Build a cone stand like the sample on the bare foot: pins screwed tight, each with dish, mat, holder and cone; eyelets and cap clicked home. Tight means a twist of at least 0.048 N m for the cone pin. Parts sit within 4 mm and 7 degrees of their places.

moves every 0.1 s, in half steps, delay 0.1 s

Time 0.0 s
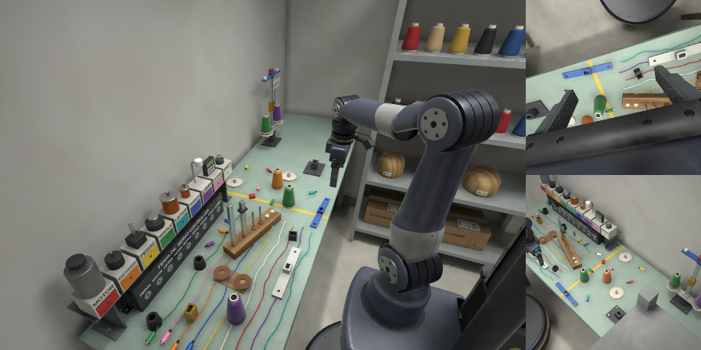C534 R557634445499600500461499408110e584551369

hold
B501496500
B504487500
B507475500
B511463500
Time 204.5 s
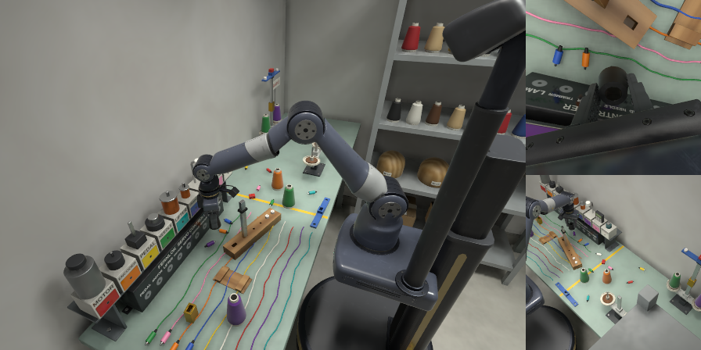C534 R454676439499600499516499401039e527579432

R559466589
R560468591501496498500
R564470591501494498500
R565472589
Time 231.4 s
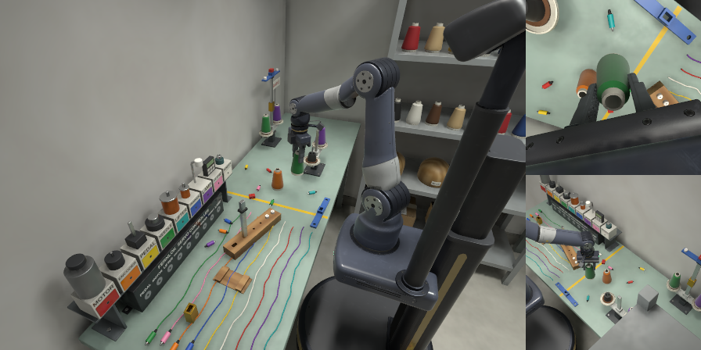C534 R533655510499600499538499407042e576556450

R546450577
R547462580
R547472580
R544484576
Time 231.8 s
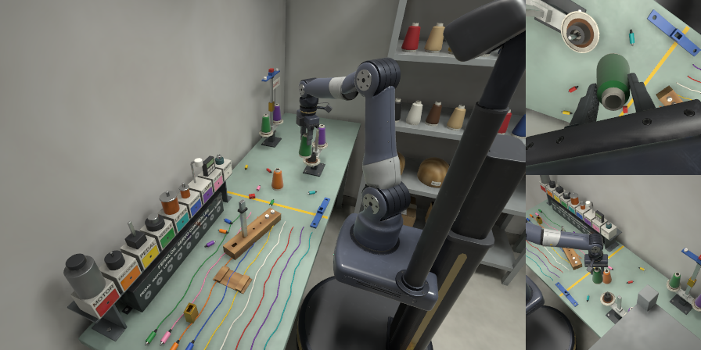C534 R544643529499600499538499407042e578558459

R543494569
R532504550
R519506532
R507504514
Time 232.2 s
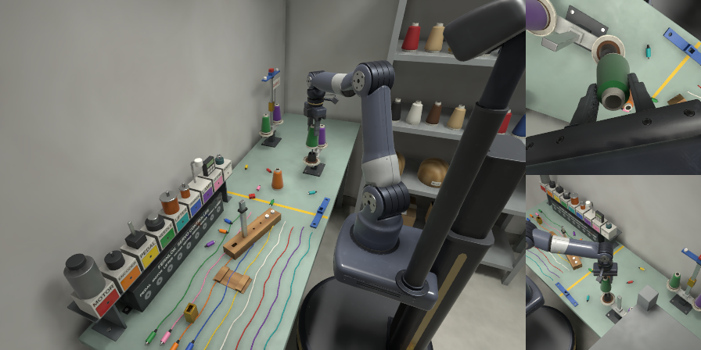C534 R551642542499600499538499407042e579561466

R503500503
hold
hold
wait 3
R501496498
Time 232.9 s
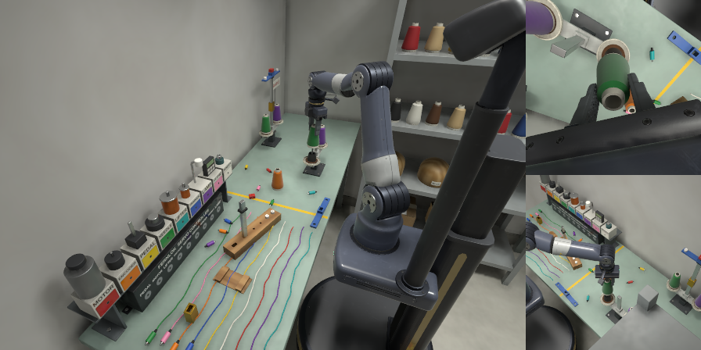C534 R552643544499600499538500407042e579562467

hold
hold
hold
R499524497
R499550497
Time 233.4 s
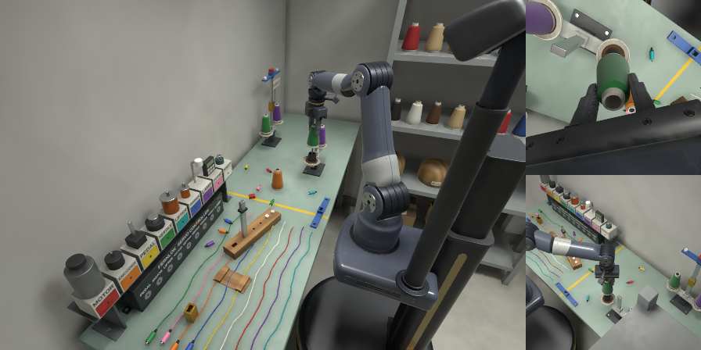C534 R552643544499600500538500407042e579562467

R499564497
R500562500
R501552498
R501540498
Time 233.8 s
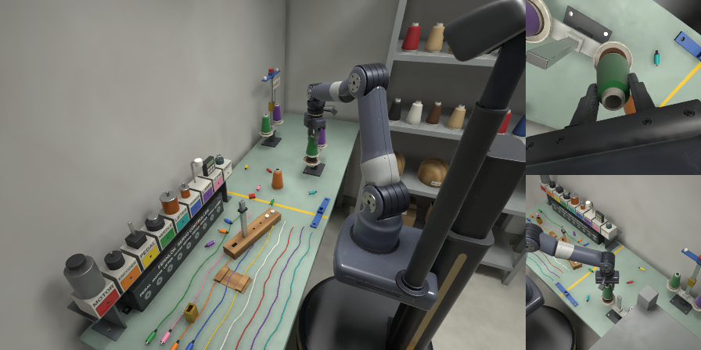C534 R552657543500600499538500407042e577564470

R501526498
R501516498
hold
hold
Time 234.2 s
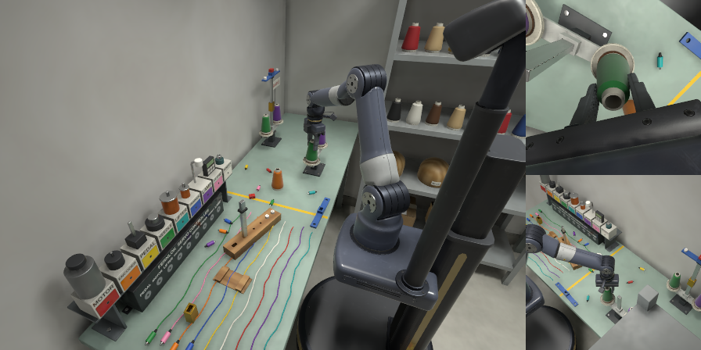C534 R552662543499600499538500407042e577565472

hold
R500500500500498500514
hold
hold
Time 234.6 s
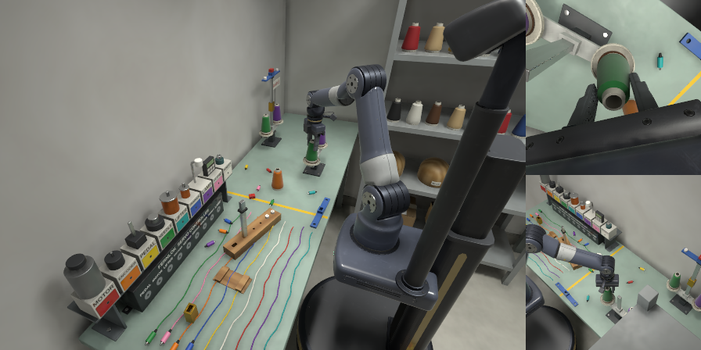C534 R552662543500600499538500408055e576565473

hold
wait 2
R501480498
R501458498
R500440496
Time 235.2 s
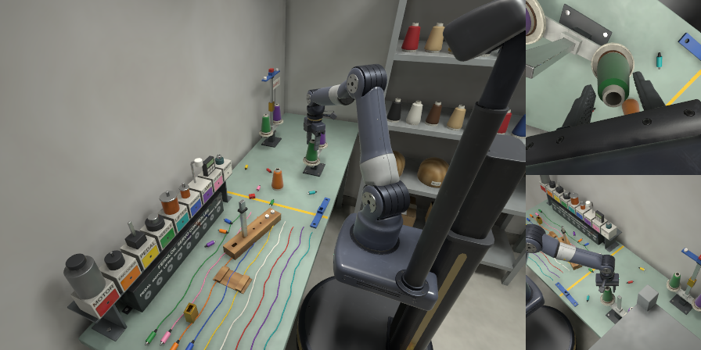C534 R552659543499600500538500408056e577565472

R496436490
R477454462
R456484432
R445510417
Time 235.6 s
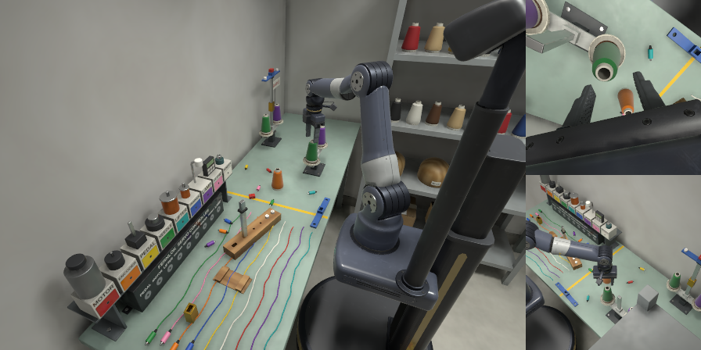C534 R548649538499600500538500408056e578561466

R444526415500500500474
R446536415
R447540418
R446542420
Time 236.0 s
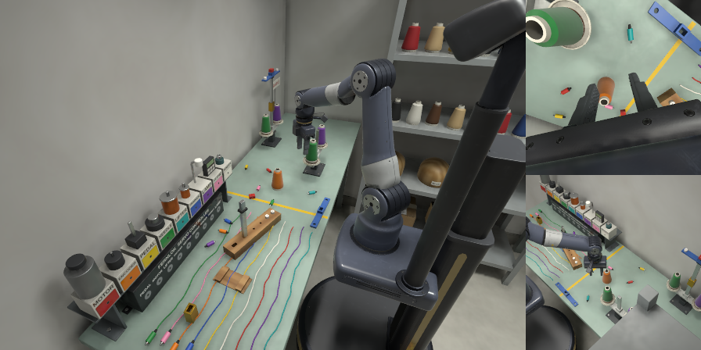C534 R536655519500600500538500408040e575558456

R446546420499500502500
R448546421
R448546421
R446548420
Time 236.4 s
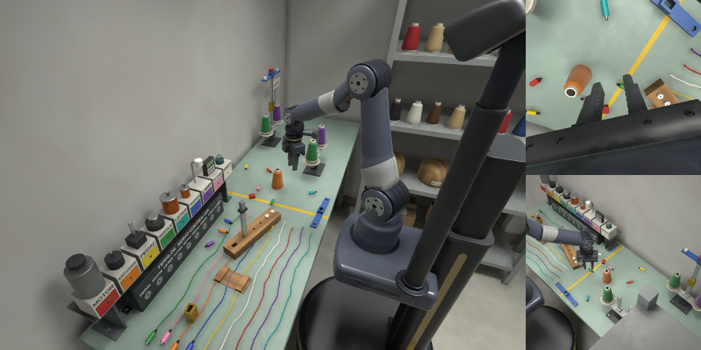C534 R525665502500600500538500408030e571557451

R449548423
R449548423
R448550421
R448550421
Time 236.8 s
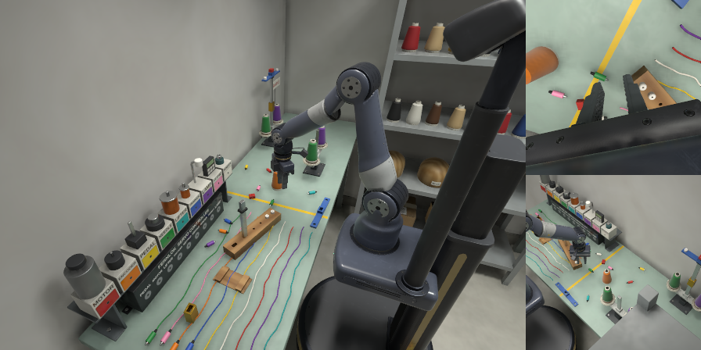C534 R513676485500600500538500408030e564558449

R450548426
R452548428
R458540438
R470530451
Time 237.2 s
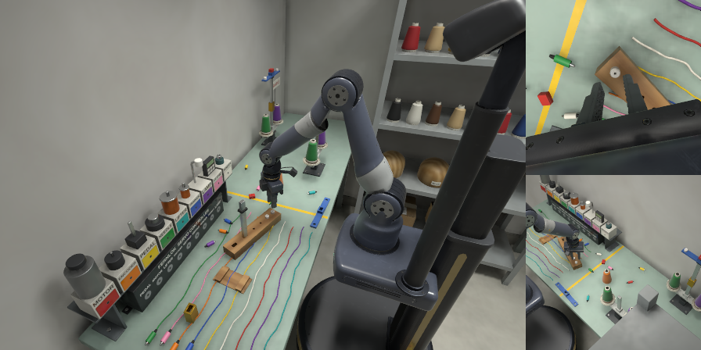C534 R502688467500600500538500408030e550563445

R482518471
R491508485
hold
hold
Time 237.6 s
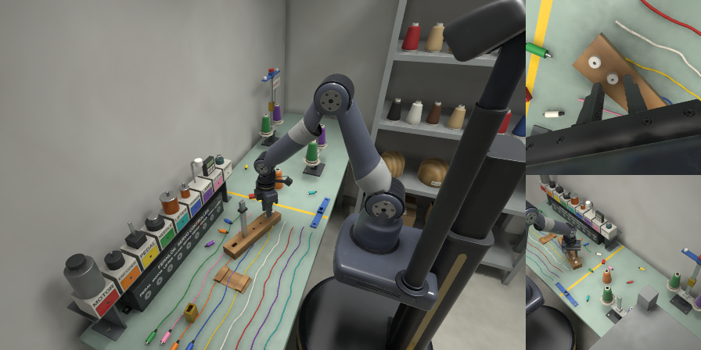C534 R499690463500600500538500407030e547565444

hold
hold
hold
R503500503
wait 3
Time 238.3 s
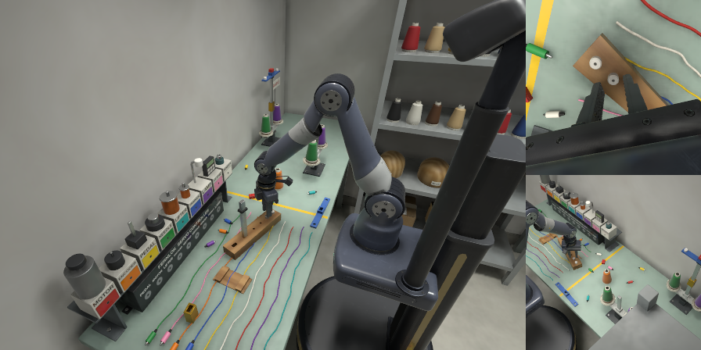C534 R499690463500600499538499408030e547565444

R502512501
R500526500
R500528500
R500520500
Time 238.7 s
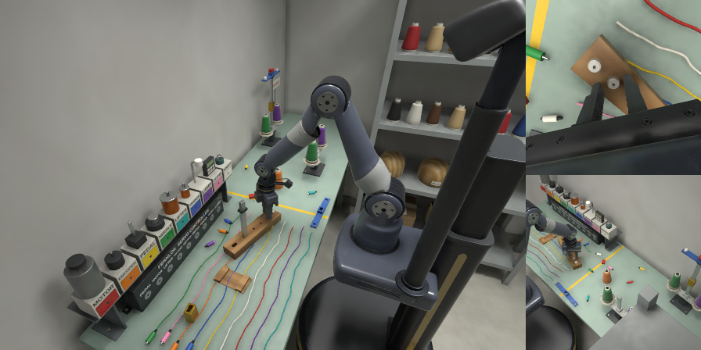C534 R499694463500600499538499408030e545566445

R502510501
hold
hold
R503498499500502500470
hold
